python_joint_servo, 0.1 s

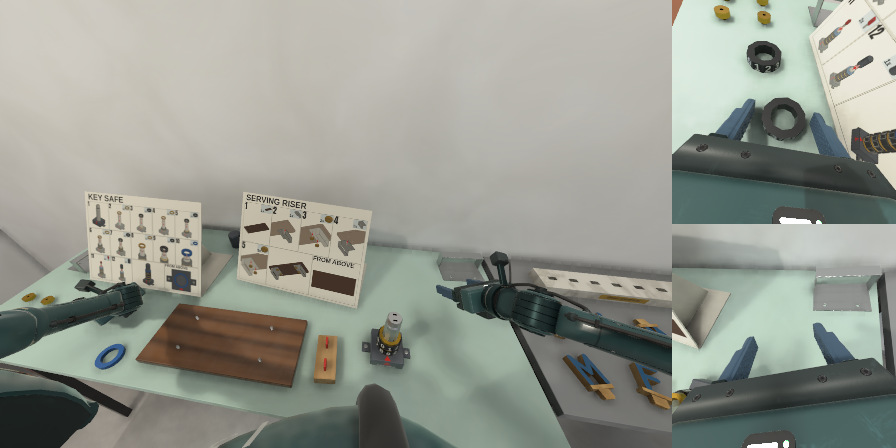R joints 64 63 -94 110 21 -33 -118, 530 -245 913, 72 24 -65, 34 -94 3, 78. L joints 41 65 -84 54 21 -46 -63, 402 738 797, 20 78 -59, 97 -26 -1, 78. Torso joints 460. Base. Camera 115 13 1402, 79 12 -60, 15 -99 0
right.servo_j([1.111, 1.106, -1.638, 1.912, 0.370, -0.583, -2.056])
right.gripper.move(0.078)
left.servo_j([0.714, 1.126, -1.460, 0.942, 0.361, -0.810, -1.103])
left.gripper.move(0.078)
torso.move(0.460)
base.move(0.000, 0.000, 0.000)

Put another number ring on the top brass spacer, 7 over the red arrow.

left.servo_j([0.715, 1.125, -1.460, 0.941, 0.361, -0.811, -1.104])
left.gripper.move(0.040)
